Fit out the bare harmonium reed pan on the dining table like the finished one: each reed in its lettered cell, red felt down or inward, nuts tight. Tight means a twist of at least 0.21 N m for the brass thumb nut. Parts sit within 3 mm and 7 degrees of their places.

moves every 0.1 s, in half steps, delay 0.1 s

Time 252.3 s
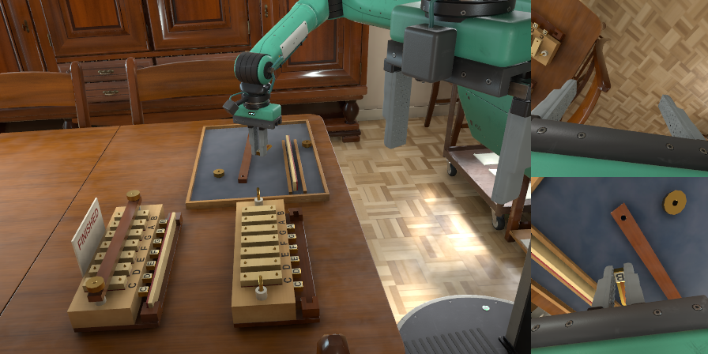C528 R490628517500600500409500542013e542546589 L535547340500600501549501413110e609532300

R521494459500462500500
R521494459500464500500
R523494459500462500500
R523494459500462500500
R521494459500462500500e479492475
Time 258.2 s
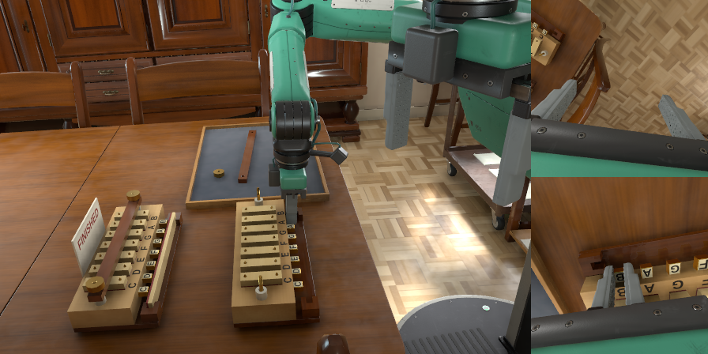C528 R505635453496600501502501400013e514549539 L535547340500600501549501413110e609532300

hold
hold
R502496502
R502486502
R502472502
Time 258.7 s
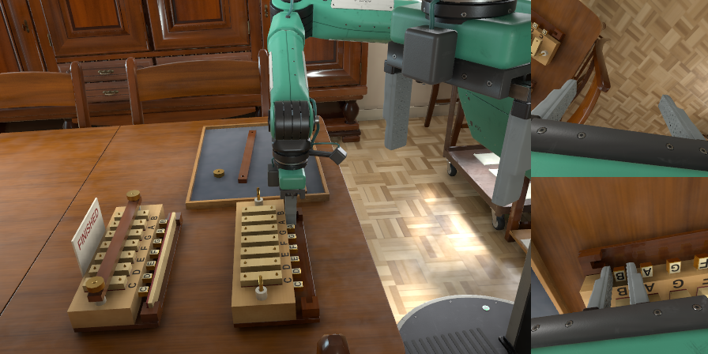C528 R505634453496600501502501400020e514548540 L535548340500600501549501413110e609532300

R502462506498504502500e504476506
R502460514500508504500
R503466530500518506500
R503474546500528508500
R502482554502534510500
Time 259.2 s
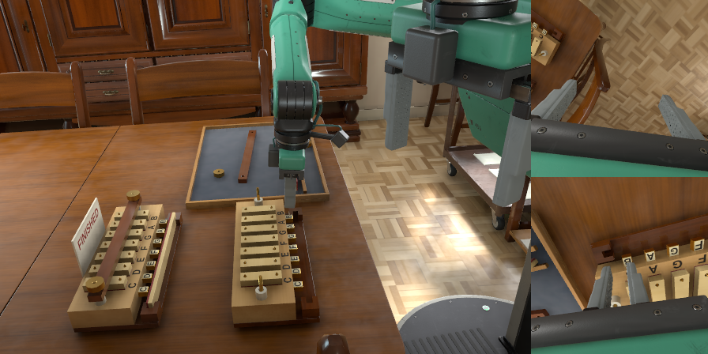C528 R505626457493600501492501400020e515542543 L535548340500600501549501413110e609531299

R502488556502536510500
R502492556504536510500
R502492556504536510500
R502492554504534510500e515486529
R502494556506536510500
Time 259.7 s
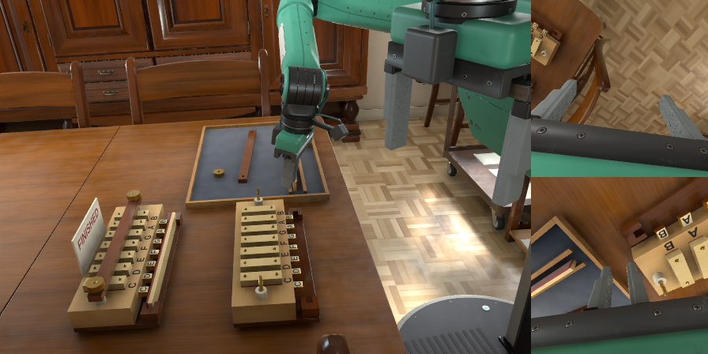C528 R505623473484598509456500410020e521538556 L535548340500600501549501413110e609532299

R504494556506536508500
R504494558506536508500
R502494558508534508500
R504492556508534508500
R506492556508536508500
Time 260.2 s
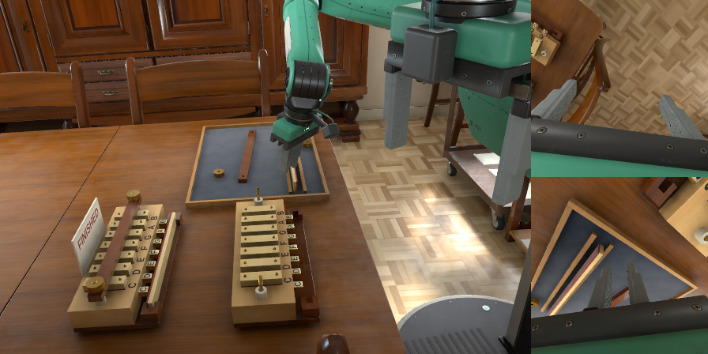C528 R506621487481596519431501427020e524537563 L535547340500600501549501413110e609532300

R504494558510536506500e511492518
R504494558510536506500e511492516
R506492556510536506500e511496516
R508492556510534504500e513498520
R506494556510534504500e513496520
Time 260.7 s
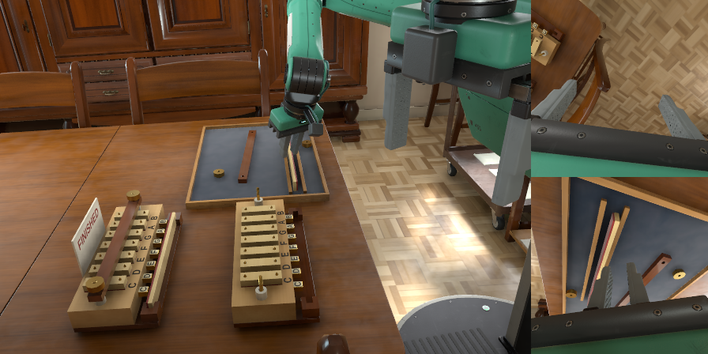C528 R507619504484592535409501457020e529535570 L535548340500600501549501413110e609532299

R506494556510536504500
R506494556512536502500
R508496556512534500500
R508500550510532502500
R507504538508526502500
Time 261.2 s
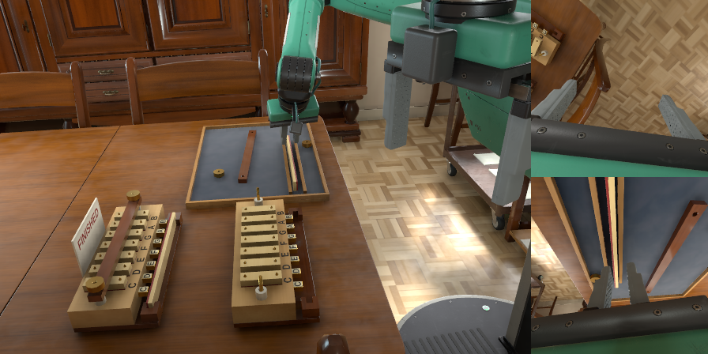C528 R509619517495588546401501486020e532535575 L535547340500600501549501413110e609532300

R505506526506516500500
R503506516502508500500
R502506508502504500500
hold
R502500500
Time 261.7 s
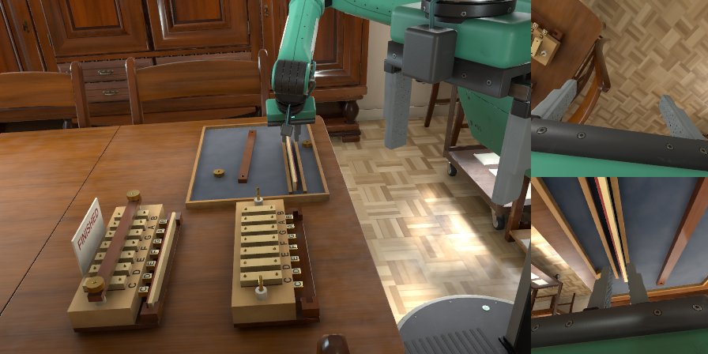C528 R509621522500586550400501498020e533537577 L535547340500600501549501413110e609532300

hold
hold
R502514502
R502530502
R502542502
R502546500500500502500
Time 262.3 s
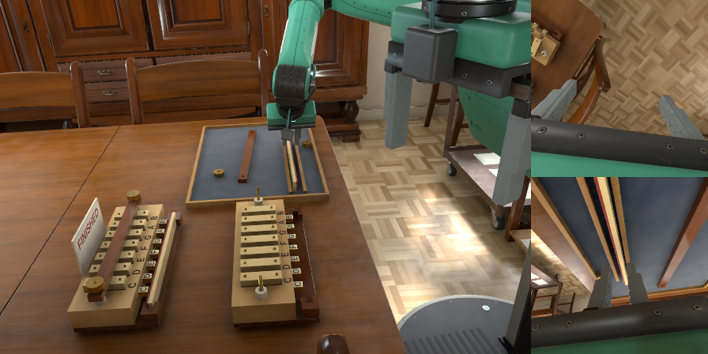C528 R509624522500586550400501498020e532538577 L535547340500600501549501413110e609532300

R504540500e488516490
R502530500e490510490
R502520500e494508496
R502510500e496506496
hold
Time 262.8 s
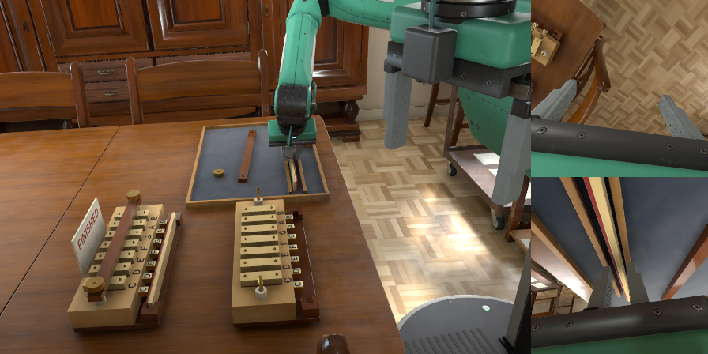C528 R510634522499586551400501498020e530543574 L535547340500600501549501413110e609532299

R500500502
R502500502498502500480
hold
R502498500500500500500
hold
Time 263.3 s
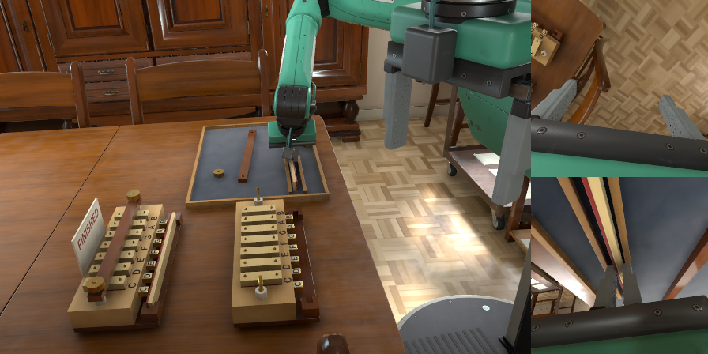C528 R510634522500587550400501498009e530543574 L535547340500600501549501413110e609532300

R500496500
R502486502
R502472500500502500500
R502460490500512500500
R505458478500522500500
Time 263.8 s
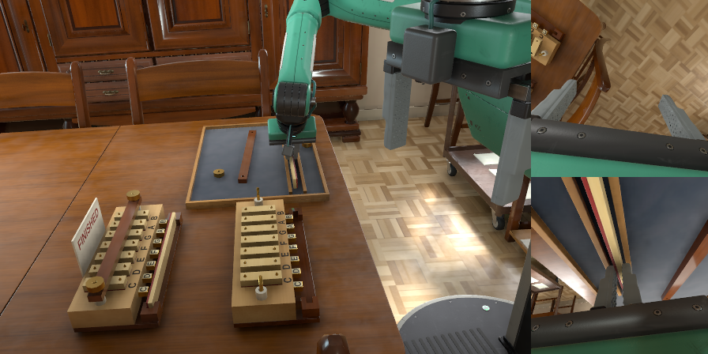C528 R510630522501587550400501500008e531541575 L535547340500600501549501413110e609532300

R507468470500530500500
R505480468500536500500
R505488466500538500500
R507492464500538500500e481500469
R507494464500536500500e483500471
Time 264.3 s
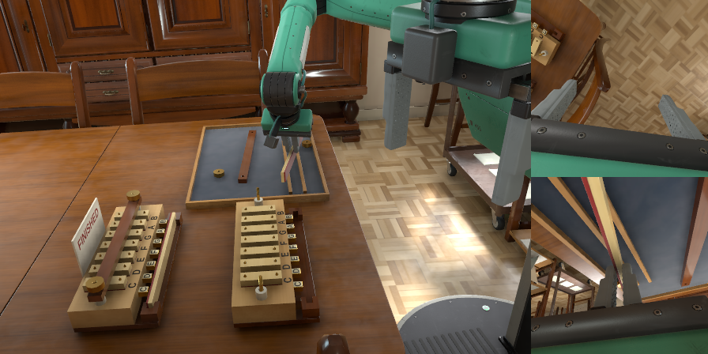C528 R510624514514587548404501527008e528540570 L535547340500600501549501413110e609532300

R505496464500536500500e485504475
R505496464498538500500e487506478
R505496464498538500500
R505496464500538500500
R505496464500536500500
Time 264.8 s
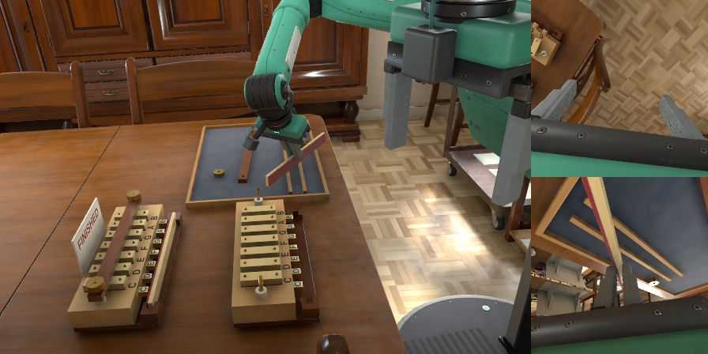C528 R512623504530587540419501559008e524541563 L535547340500600501549501413110e609532300

R505496464500536500500
R505496464498538500500
R505496462498538500500
R503496462500536500500
R503496462500536500500
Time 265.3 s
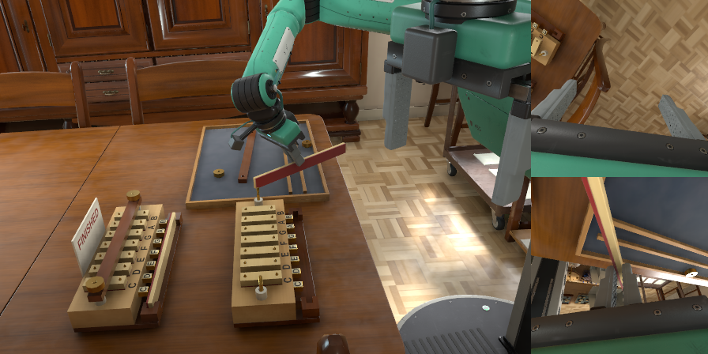C528 R512622492543587526448501585008e521543559 L535547340500600501549501413110e609532300

R503496462500538500500
R503496462500538500500
R503496462498536500500e496498492
R503496464498536500500
R503494462500538500500
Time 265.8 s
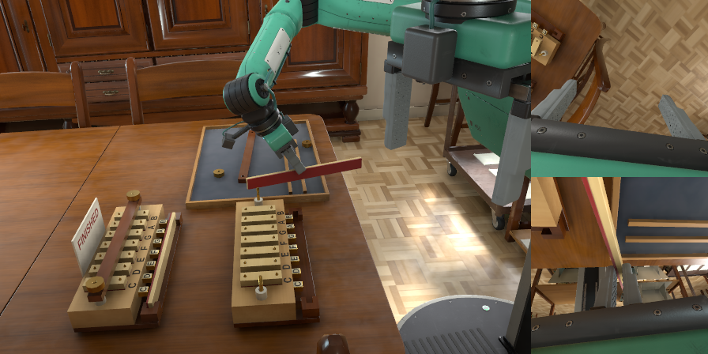C528 R513622481549586509480500598008e520543557 L535547340500600501549501413110e609532299

R501496462500538500500
R501496462498536500500
R501496462498536500500
R501494462500538500500
R501494462500538500500
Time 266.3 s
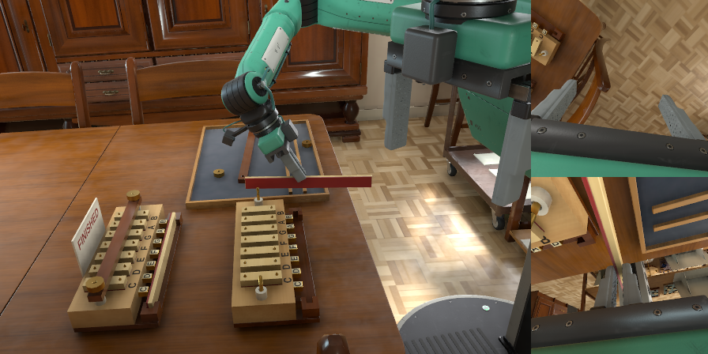C528 R513621472550586494512500599008e520544557 L535547340500600501549501413110e609532299

R499494462500538500500
R499496462498536502500
R499496462498536502500
R499494464500538500500
R499494464500538500500e498486490
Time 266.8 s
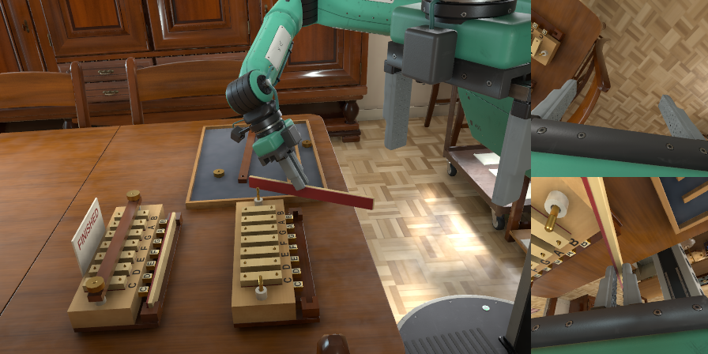C528 R512620460543587475549500587008e520543556 L535547340500600501549501413110e609532299

R499496464498536500500
R497496464498536500500
R497494464500538500500
R499494464500538500500
R499496464500536500500
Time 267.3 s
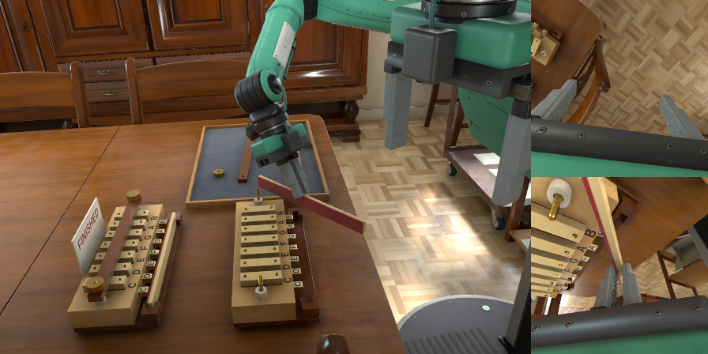C528 R511619450533587463574500567008e520539554 L535547340500600501549501413110e609532300

R497494464498536500500
R497496464498538500500
R497496466500538500500
R497496466500536500500
R497498466500536500500
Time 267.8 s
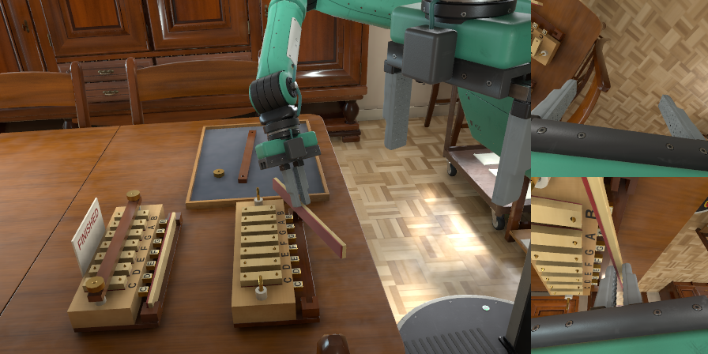C528 R510619439517587453594500534008e519530546 L535547340500600501549501413110e609532300

R497504466500536500500
R497508468500534500500
R499512478500526500500
R500514488500518500500
R500512494
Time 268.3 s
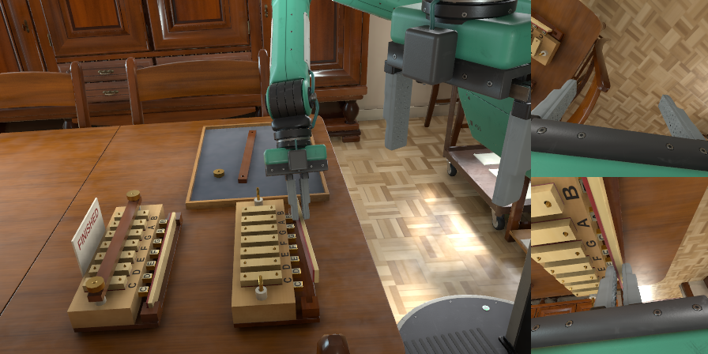C528 R509621431503587450600500505008e520519532 L535548340500600501549501413110e609532300

R502508498
R502506502500502500500
hold
hold
R502496502
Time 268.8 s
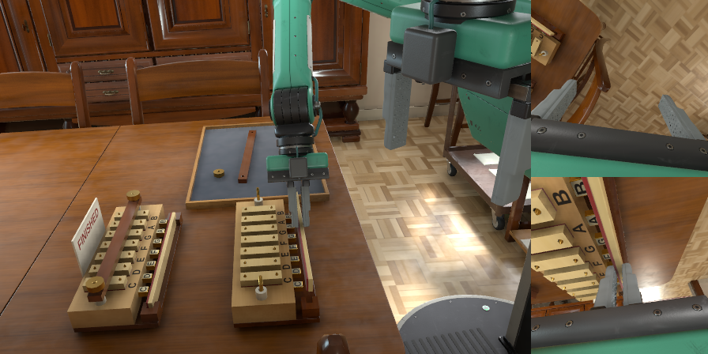C528 R509623430501587451600500502008e520518530 L535547340500600501549501413110e609532300

hold
R502500502
R502506504502500500500
R500510504504500498500
R500510504504500498500
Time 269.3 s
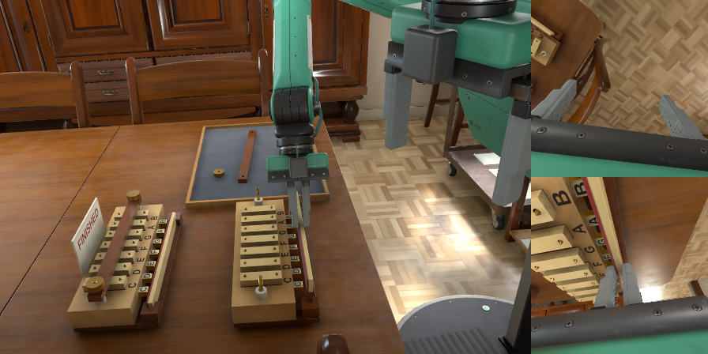C528 R509624430501587452600500502008e519519530 L535547340500600501549501413110e609532300

R502508504
R502506502502500500500
R502506502
R502510502
R502512502
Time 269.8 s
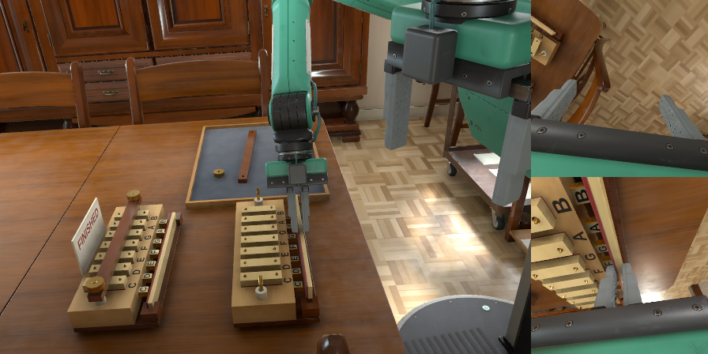C528 R508627431502589454600498502008e519520528 L535547340500600501549501413110e609532300

R502510502
R502506502
R502502498
R502500496
hold
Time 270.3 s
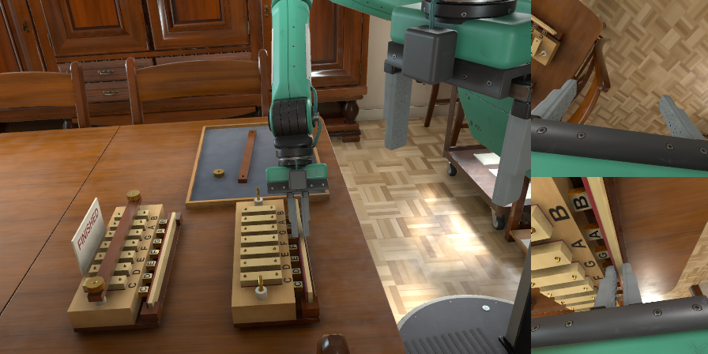C528 R509629430502588453600499502008e518521527 L535547340500600501549501413110e609532300

R502500500
R502502500
R502504500
R502502500498500500500
R500504502
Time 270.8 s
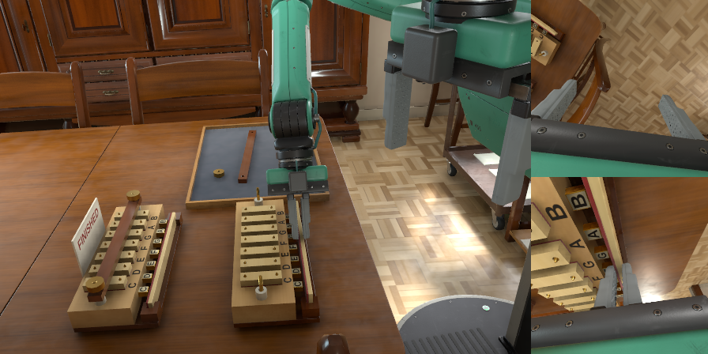C528 R509630430502588453600498502008e518522527 L535547340500600501549501413110e609532300

R502510502496500500500
R502514502
R502510502498500502500
R502504502498500500500
R502500502498500500500
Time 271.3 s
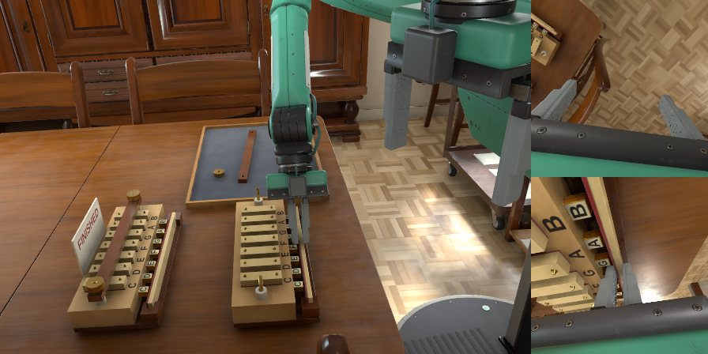C528 R509633430502587451600499502008e517524527 L535548340500600501549501413110e609532300

hold
hold
hold
R502498502500500500510
R502498502500500500507
hold
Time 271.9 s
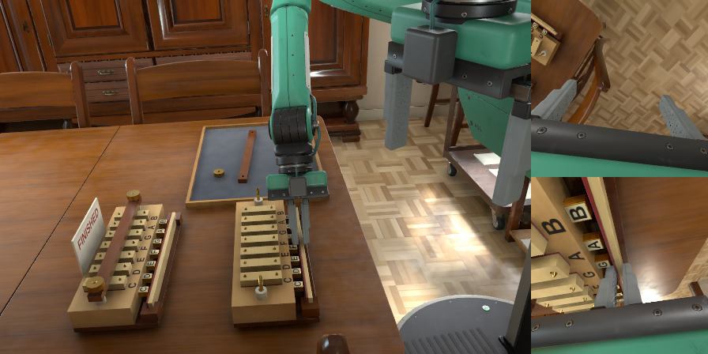C528 R508633430502587451600499502016e517524527 L535547340500600501549501413110e609532300

hold
R502492502
R502478502
R502462506
R500448514
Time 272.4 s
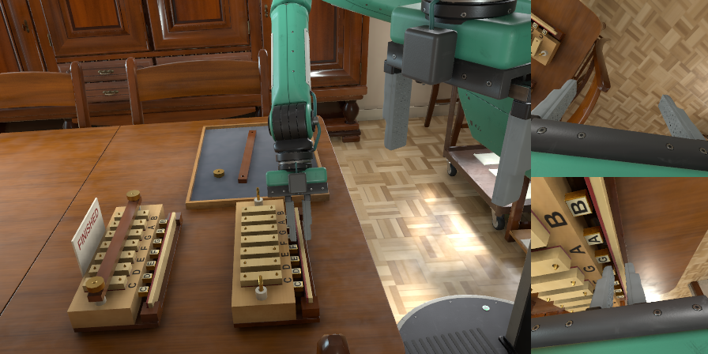C528 R508630430502587451600498502015e517523528 L535548340500600501549501413110e609532300

R493446538504500500515
R484454572510502500500
R477468595512502500500
R476482607514502500500
R474492611516502501500
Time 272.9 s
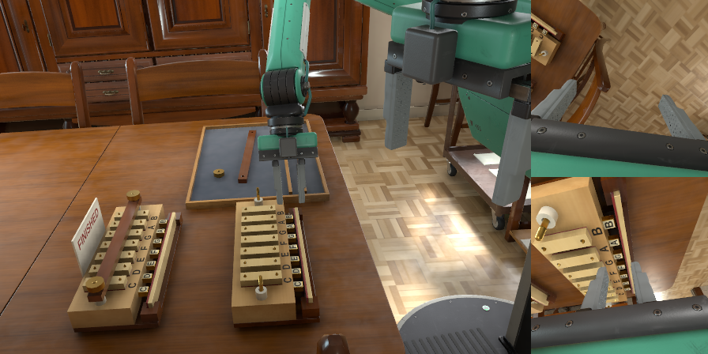C528 R504619447501590457600499501030e523517543 L535547340500600501549501413110e609532300

R472496611516502501500
R472500613516502501500e528510573
R474498613516502501500e527532581
R474498613516502501500e529554591
R472500613516504501500e531568589
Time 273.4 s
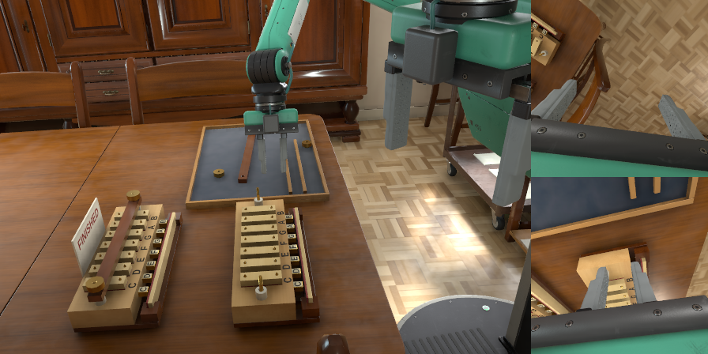C528 R497618477500595470600499499030e531519564 L535548340500600501549501413110e609532299

R472498613516504501500e535562579
R472498613514502500500e538544565
R472496613516502501500e536538555
R474496611516502501500e533528543
R472498611516502499500e533526539
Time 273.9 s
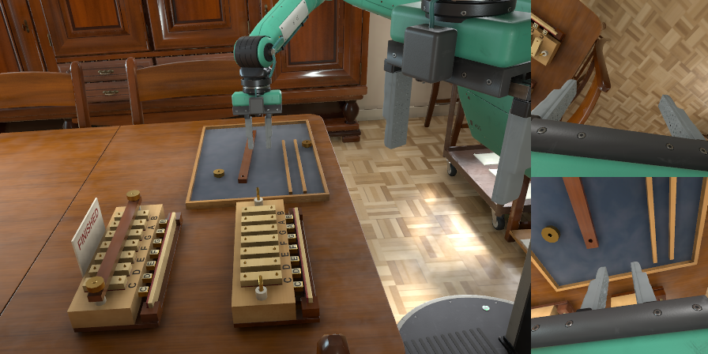C528 R490617507500599484600499496030e542533586 L535547340500600501549501413110e609532299

R472498609516502499500e529532535
R474500607516504501500e527522529
R477502601514504500500e523508521
R479504585512502500500
R486506556508500500500
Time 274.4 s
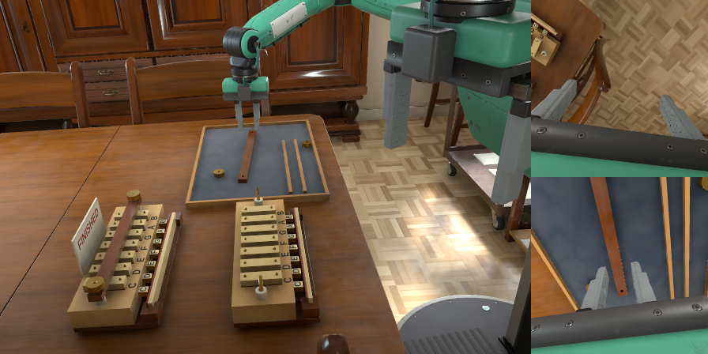C528 R482618538501600497600499494030e552539596 L535547341500600501549501413110e609532300

R493508532506500500500e504514506
R497506516e498518502
R500504506e496514500
R502502502
hold
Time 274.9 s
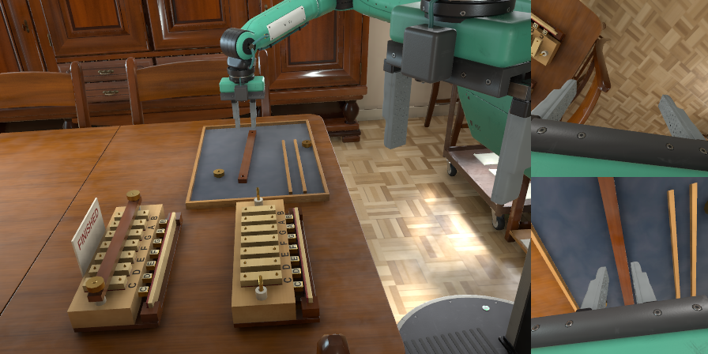C528 R481620543501600500600499494030e553543597 L535547341500600501549501413110e609532300

hold
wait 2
R502498498
R502498496
hold
hold
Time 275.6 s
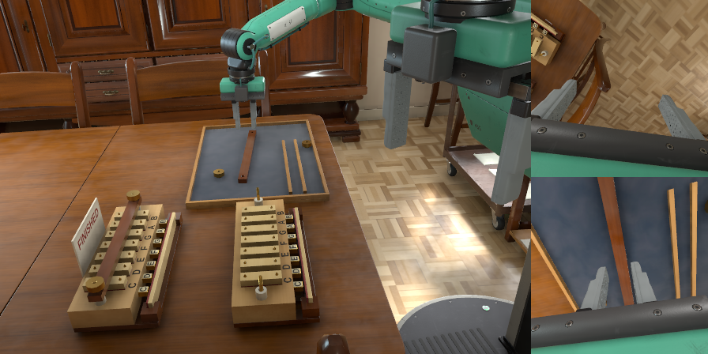C528 R481620542501600500600499494030e553542597 L535547341500600501549501413110e609532300

hold
R502512500
R502528500
R502544500
R502554500
R502556500
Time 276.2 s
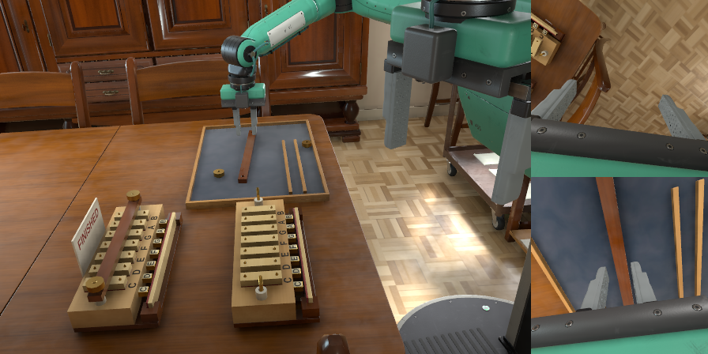C528 R481626542501600500600499494030e551544597 L535547341500600501549501413110e609532300

R500548500
R500538500
R502528500e486504490
R502518498
R502508500
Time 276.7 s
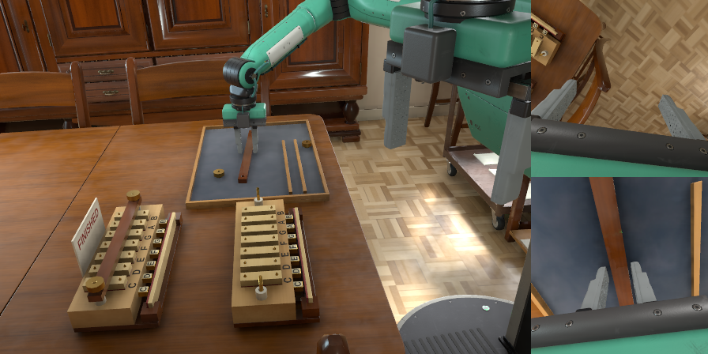C528 R481639542501600500600499494030e548548595 L535547341500600501549501413110e609531299

R502502500
hold
R502498500500500500469
hold
hold
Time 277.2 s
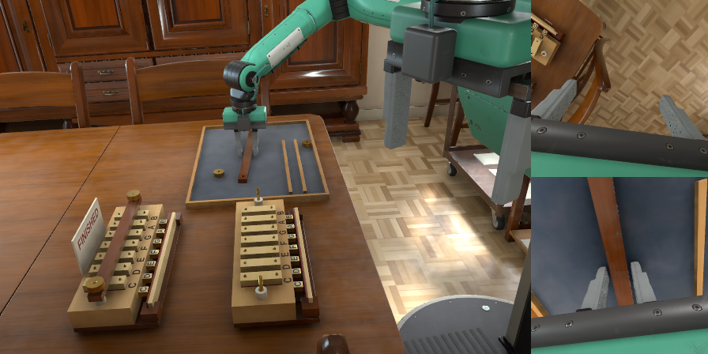C528 R481639542501600500600499494029e548548595 L535547341500600501549501413110e609532299

hold
R502496500
R502484500
R502468498
R502442490
R505420478
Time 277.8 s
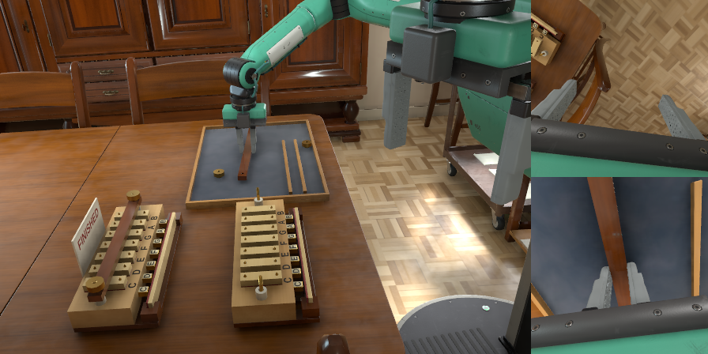C528 R481635542501600500600499493021e550546596 L535547341500600501549501413110e609532299

R505414458
R508424436e477468475
R509446414500498500500e463464461
R509466402
R509482398500498500500
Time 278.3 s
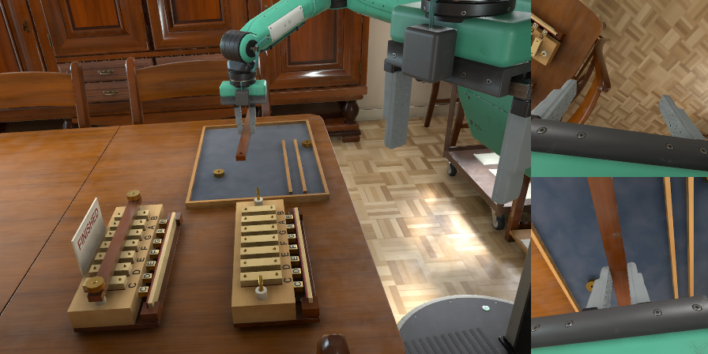C528 R482617528500600500600500494021e546539591 L535547341500600501549501413110e609532300

R509490396500496500500
R511496394
R511496394
R511496396498498500500e450486426
R509494398498496500500
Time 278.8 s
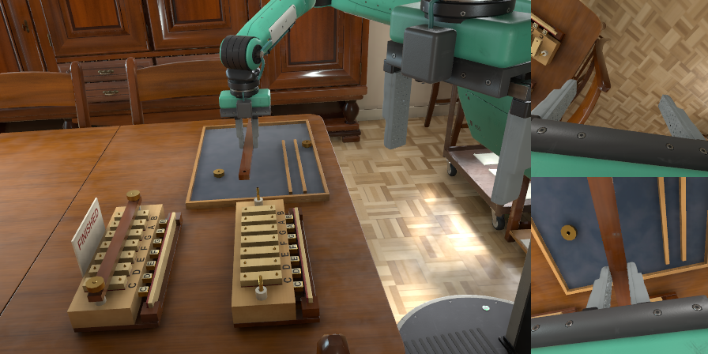C528 R484615496501600501600499496021e530534571 L535547340500600501549501413110e609532300

R509494396
R509496396500498500500
R509496396
R509494396500498502500
R511494398498496500500e473496411
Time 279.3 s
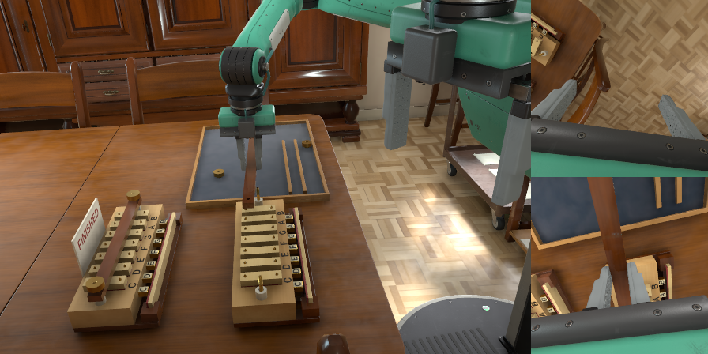C528 R486614471501600501600499498021e520533553 L535548340500600501549501413110e609532299

R511494398498496500500
R509494398
R511496398
R509500406500498500500
R509502416
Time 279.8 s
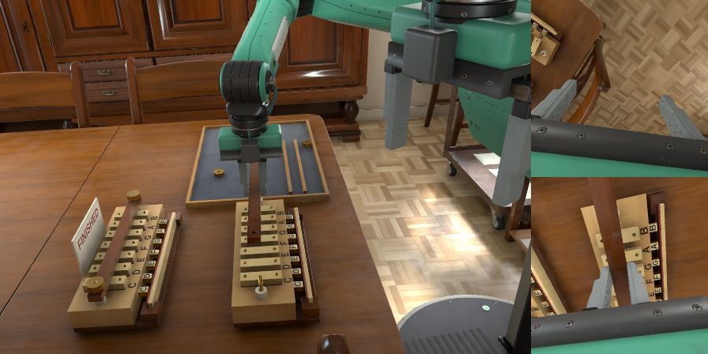C528 R489613439501600501600499501021e514533523 L535547340500600501549501413110e609532300

R506506438498498502500
R505506464
R503506484
R502504494
R502502500
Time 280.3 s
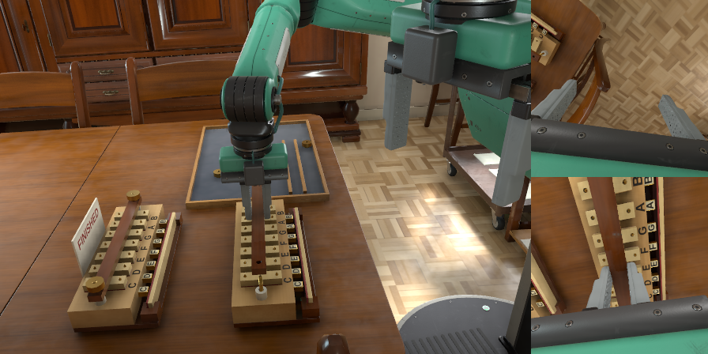C528 R490615427500600501600500502021e513535514 L535547340500600501549501413110e609532300

hold
hold
R502498502
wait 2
R500498504
hold
R502498504
